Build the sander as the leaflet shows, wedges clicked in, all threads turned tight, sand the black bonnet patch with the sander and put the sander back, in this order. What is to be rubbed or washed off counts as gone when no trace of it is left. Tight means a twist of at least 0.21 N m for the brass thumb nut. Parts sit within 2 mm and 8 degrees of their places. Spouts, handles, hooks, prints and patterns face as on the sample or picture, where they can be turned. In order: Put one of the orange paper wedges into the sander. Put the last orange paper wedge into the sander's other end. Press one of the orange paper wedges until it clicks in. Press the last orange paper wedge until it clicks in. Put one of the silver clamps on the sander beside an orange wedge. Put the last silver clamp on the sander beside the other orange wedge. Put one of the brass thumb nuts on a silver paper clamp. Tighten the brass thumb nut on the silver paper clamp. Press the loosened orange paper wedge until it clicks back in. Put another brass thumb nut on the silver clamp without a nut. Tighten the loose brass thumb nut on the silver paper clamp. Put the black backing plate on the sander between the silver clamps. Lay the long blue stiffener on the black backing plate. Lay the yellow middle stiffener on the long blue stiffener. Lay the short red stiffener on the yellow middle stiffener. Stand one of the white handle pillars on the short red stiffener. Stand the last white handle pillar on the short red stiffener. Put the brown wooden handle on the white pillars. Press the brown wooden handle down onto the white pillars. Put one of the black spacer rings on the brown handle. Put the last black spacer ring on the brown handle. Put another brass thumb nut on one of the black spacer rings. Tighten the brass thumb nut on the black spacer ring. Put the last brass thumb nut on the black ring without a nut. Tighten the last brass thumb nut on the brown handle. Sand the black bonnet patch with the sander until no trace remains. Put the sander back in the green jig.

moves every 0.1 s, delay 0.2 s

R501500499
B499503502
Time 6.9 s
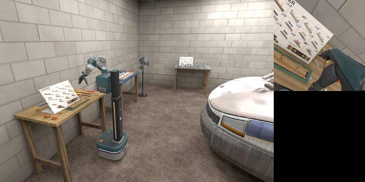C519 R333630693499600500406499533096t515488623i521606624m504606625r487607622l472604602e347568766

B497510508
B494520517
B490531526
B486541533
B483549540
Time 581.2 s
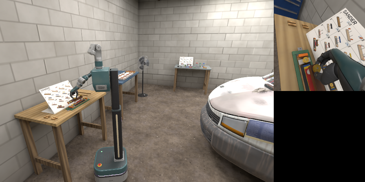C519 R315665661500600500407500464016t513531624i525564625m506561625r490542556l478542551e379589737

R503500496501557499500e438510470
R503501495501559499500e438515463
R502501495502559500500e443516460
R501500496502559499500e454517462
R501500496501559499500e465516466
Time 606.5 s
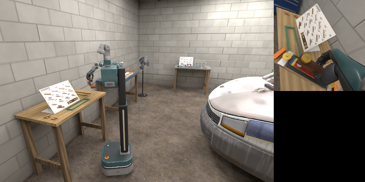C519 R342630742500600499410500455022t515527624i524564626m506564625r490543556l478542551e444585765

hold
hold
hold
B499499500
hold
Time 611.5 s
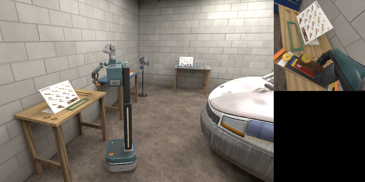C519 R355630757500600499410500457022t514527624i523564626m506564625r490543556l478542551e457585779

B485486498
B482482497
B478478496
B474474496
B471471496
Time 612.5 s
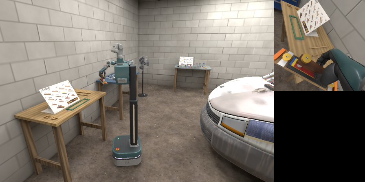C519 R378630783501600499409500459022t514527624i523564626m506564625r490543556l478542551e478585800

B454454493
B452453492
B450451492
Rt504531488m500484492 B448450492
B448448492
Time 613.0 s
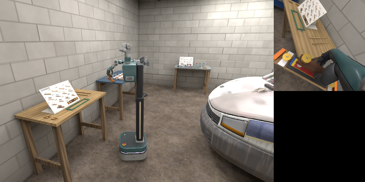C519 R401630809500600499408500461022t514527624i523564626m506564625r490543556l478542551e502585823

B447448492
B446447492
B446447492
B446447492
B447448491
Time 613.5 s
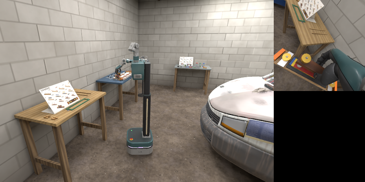C519 R433630841500600499407500464022t515527624i523564626m507564625r490543556l478542551e536585855

B447449492
B448449492
B449450493
B451452492
B453454493
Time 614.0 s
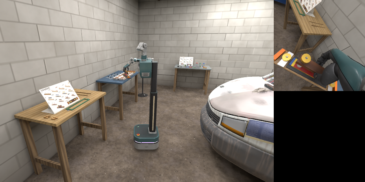C519 R459630867500600499406500466022t515527624i523564626m507564625r490543556l478542551e560585875

B456457493
B458459494
B461461494
B463464494
B467467495
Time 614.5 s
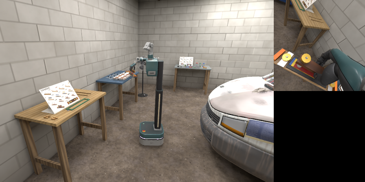C519 R485630890500600499405500469022t515527624i523564626m507564625r490543556l478542551e586585897

B470471495
B474474496
B477477496
B481481497
B484485498
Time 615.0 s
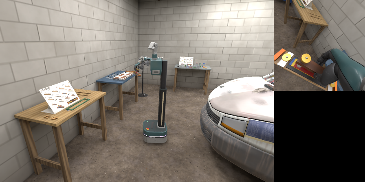C519 R503630906500600499405500470022t515527624i523564626m507564625r490543556l478542551e605585912

B488489499
Rt505531487i498484494 B493492499
B497496499
hold
hold
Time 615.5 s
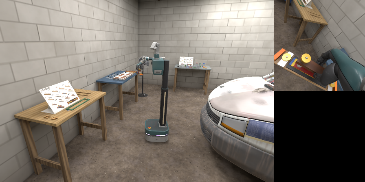C519 R511630913500600499404500471022t515527624i524564626m507564625r490543556l478542551e614585919

B500500499
B500500497
B500499496
B500499495
B499498495
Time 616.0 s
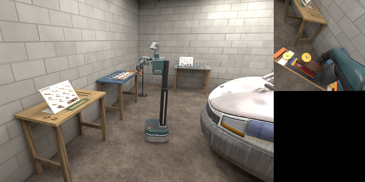C519 R511630913500600499404500471022t516527624i524564626m508564625r490543556l478542551e615585919

B499498495
B499498494
B500498494
Rt502531488m498484493 B500498493
B500498492
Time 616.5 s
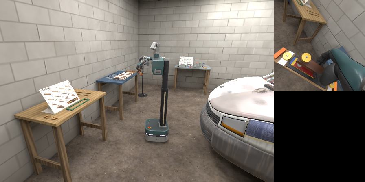C519 R513630916500600499404500473022t516527624i524564626m508564625r490543556l478542551e617585919

B499498491
B499498491
B499498492
B500498491
B500498491
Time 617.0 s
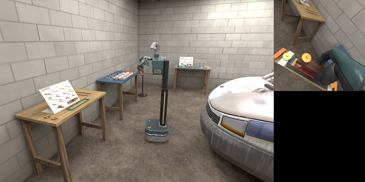C519 R517630919500600499403500476022t515527624i524564626m507564625r490543556l478542551e620585919

B500498490
B499497490
B499497490
B499497491
B499498491
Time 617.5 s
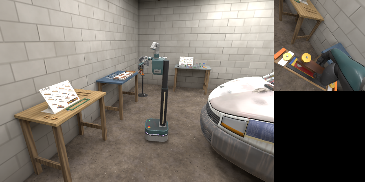C519 R521630922500600499402500479022t515527624i524564626m507564625r490543556l478542551e624585919

B500498491
B500498490
B500498491
B499498491
B499498492
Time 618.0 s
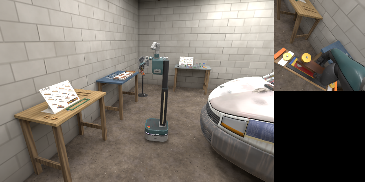C519 R525630925500600499402500482022t515527624i524564626m507564625r490543556l478542551e629585919

B499498492
B500498493
B500498494
B500498494
B499499495
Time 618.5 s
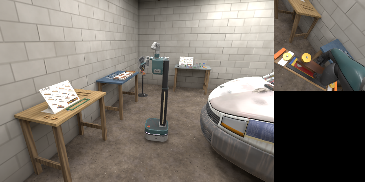C519 R529630928500600499401500485022t515527624i524564626m507564625r490543556l478542551e632585919

B500499495
B500499496
hold
B500499498
hold
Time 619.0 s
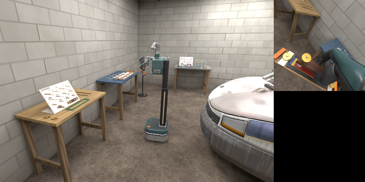C519 R531630929500600499401500487022t515527624i524564626m507564625r490543556l478542551e635585919

hold
B499500498
B499499493
B499497487
B499495480
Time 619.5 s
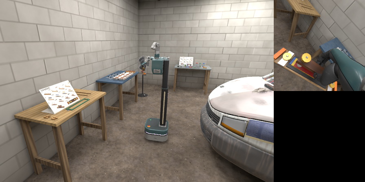C519 R532630930500600499401500487022t515527624i524564626m507564625r490543556l478542551e635585919

B498493473
B498491467
B497490461
B497488455
B496487449
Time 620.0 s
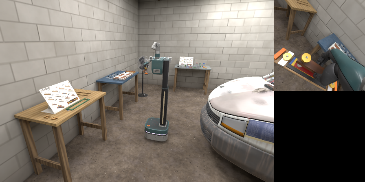C519 R544630937500600499400500496022t515527624i524564626m507564625r490543556l478542551e645585917

B496486444
Rt502531488i498484495m499484492 B496485439
B495484434
B495482430
B494481426
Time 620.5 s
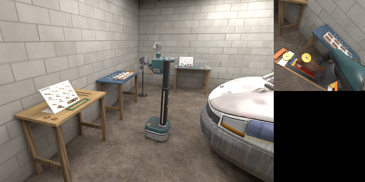C519 R573630949500600499401500515022t515527624i524564626m507564625r490543556l478542551e667585911

B494480422
B493480418
B493479415
B493478413
B493478411
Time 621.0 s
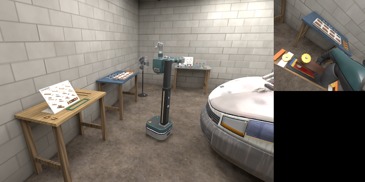C519 R617630957500600499408500540022t515527624i524564626m507564625r490543556l478542551e697585896

B493478409
B493477407
B493476407
B493476407
B492477407
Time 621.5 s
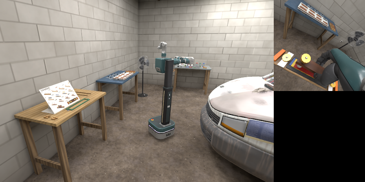C519 R668630951500600499426500567022t515527624i524564626m507564625r490543556l478542551e725585868

B492478408
B493478409
B493478411
B493478412
B493479415
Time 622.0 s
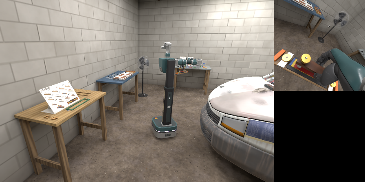C519 R717630928499600500450500587022t514527624i524564626m507564625r490543556l478542551e744585832

B494479418
Rt504531488 B494480422
B495481426
B495483430
B495484434
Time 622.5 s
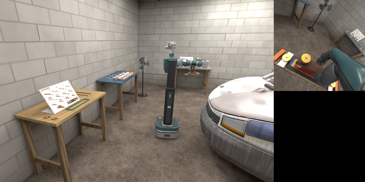C519 R752630895499600500477500597022t515527624i524564626m507564625r490543556l478542551e751585795

B495485439
B496486444
B497487450
B497488455
B497490462
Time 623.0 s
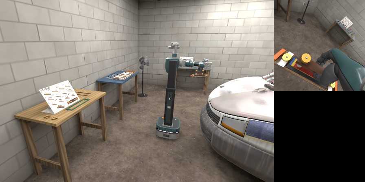C519 R771630865499600500499500600022t515527624i524564626m507564625r490543556l478542551e748585766

B498492468
B498494474
B499495480
B499497486
hold
